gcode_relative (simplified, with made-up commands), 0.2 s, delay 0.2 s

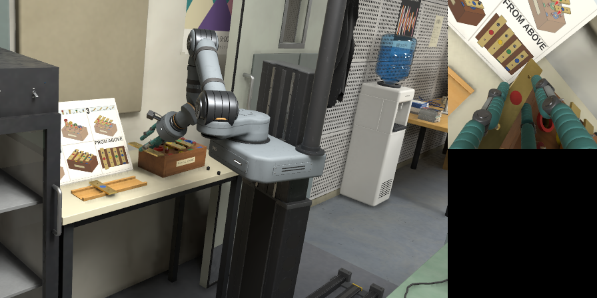R 204 -435 131, 23 -75 -62, 18 -59 78, 40. Base. Camera 944 1162 690, -54 -79 -30, -84 53 12

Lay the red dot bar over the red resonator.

G91 G1 X-26.2 Y-14.4 Z6.8 A0.1 B0.1 C0.2 S36.7
